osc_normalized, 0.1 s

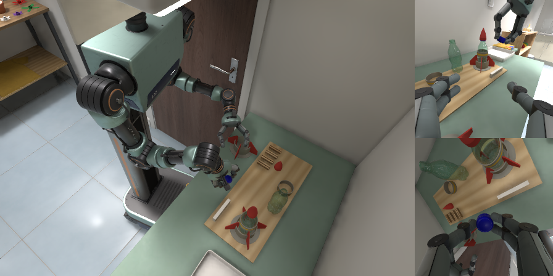R 448 -138 210, 26 32 -91, -62 -66 -42, 23, tips 0 -20 145, 12 20 146, -12 19 146. L 408 66 158, 46 -84 -29, -88 -48 0, 83, tips 0 51 146, 12 -50 146, -12 -50 147. Base. Camera 535 -615 1060, -22 58 -79, 92 39 3

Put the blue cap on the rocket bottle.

[0.000, 0.000, 0.000, 0.000, 0.000, 0.000, 0.88, 0.000, 0.000, 0.000, 0.000, 0.000, 0.000, 0.000, 0.000, 0.000, 0.000, 0.000, 0.000, 0.000, 0.000, 0.000, -0.33, 0.000, 0.000, 0.000, 0.000, 0.000, 0.000, 0.000, 0.000, 0.000, 0.011, 0.012, -0.022]
